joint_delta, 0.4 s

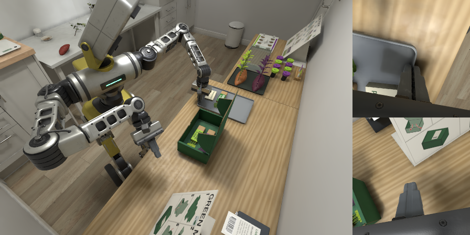R joints 100 21 -95 119 -121 93 -77, 450 -37 934, 64 -6 -76, -9 -100 0, 0. L joints 66 106 -87 125 84 -70 -53, 252 441 787, 0 0 -100, -95 -31 0, 2. Torso joints 316. Base. Camera 759 -225 1552, -49 45 -75, 67 74 1

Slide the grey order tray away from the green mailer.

L505411536356530464439501 B500500500
